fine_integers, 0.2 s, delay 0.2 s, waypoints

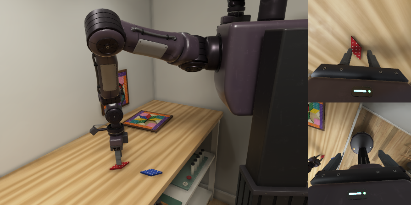R 306 27 471, 0 0 -100, 0 -100 0, 110. L 84 524 36, 0 0 -100, 98 20 0, 45. Base. Camera -601 308 528, 94 8 -33, 7 -100 -4
30616,2714,47146,31400,8,-28,11000,8408,52438,3559,-19850,-24346,20,4454,0,0,0

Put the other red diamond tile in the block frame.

30576,2759,47154,31408,9,-13,11000,7258,52604,3289,-19951,-24273,37,4454,32,-23,-1
